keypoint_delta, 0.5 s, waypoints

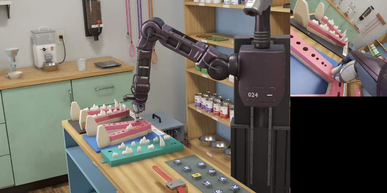R -73 643 1910, 0 100 0, -22 0 98, 5, tips 12 26 105, 13 50 106, 5 37 58, -9 34 51, -18 33 47. Base. Camera 712, -1 27 96, 100 5 0

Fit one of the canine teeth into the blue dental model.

R500502500502499492498499508t500492500i499508500m500500501r501499501l500500500 B500500500
